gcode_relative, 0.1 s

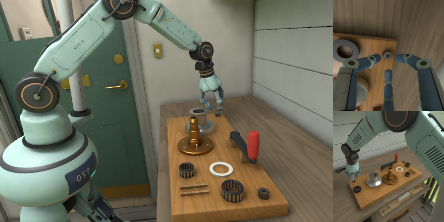R 467 421 92, 19 17 -97, 98 -2 19, 36, tips 0 -26 147, 23 13 147, -23 13 147. Camera 587 -465 414, -36 87 -34, 93 34 -11

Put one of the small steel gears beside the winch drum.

G91 G1 X1.4 Y1.7 Z-6.9 A-1.6 B1.9 C0.0 S35.9
